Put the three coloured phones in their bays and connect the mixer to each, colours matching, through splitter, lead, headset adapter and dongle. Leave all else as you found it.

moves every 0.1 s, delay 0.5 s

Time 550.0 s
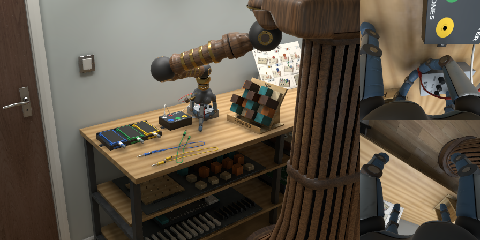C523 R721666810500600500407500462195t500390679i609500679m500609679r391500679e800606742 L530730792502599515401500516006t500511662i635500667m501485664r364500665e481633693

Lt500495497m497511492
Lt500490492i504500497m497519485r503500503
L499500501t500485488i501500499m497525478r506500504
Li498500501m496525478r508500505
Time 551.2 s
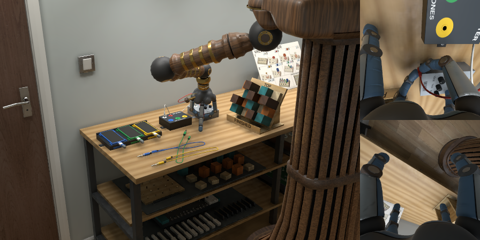C523 R721666810500600500407500462195t500390679i609500679m500609679r391500679e800606742 L530730792502599515401500516004t500511663i631500670m503487663r367500667e481633693

L499494493t501486488i495500503m498523480r508500505e497493499
L498492494t501486489i497500501m502523480r508500505
L499491497t501486489i498500501r509500504
L500492498r507500504
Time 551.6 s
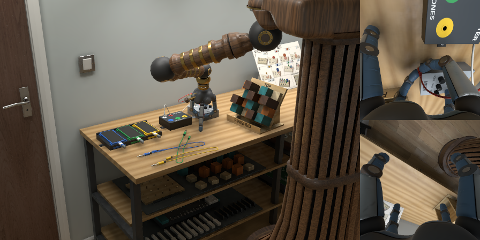C523 R721666810500600500407500462195t500390679i609500679m500609679r391500679e800606742 L530730792502599515401500516004t500511663i627500672m501487663r369500668e481633692

L500495499i497500501r506500502
hold
hold
Li498500501m503523480
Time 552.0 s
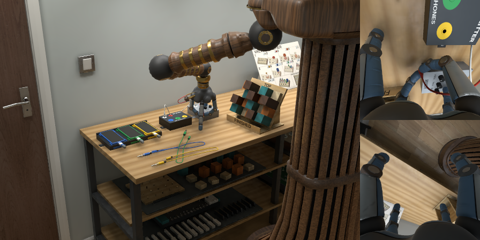C523 R721666810500600500407500462195t500390679i609500679m500609679r391500679e800606742 L530727790502599515401500516003t500510662i620500675m496488662r378500674e480631691

hold
hold
L499493498
L499486498
L498477498
